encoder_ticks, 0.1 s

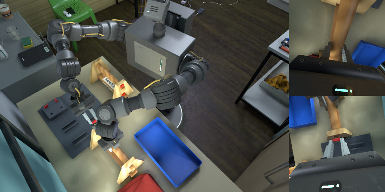R joints 116 19 -107 90 -48 26 -85, 584 -23 980, 9 50 -86, 98 -19 0, 23. L joints 120 5 -129 74 -63 39 -123, 613 132 920, -1 0 -100, -98 18 1, 32. Torso joints 595. Base. Camera 810 467 1880, -45 -34 -83, -60 80 0
3371,2267,830,3075,1498,2347,1078,23,3412,2106,577,2888,1328,2488,646,32,595,0,0,2048

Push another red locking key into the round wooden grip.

3366,2250,831,3060,1500,2345,1080,1,3411,2106,577,2887,1329,2488,646,23,595,0,0,2048
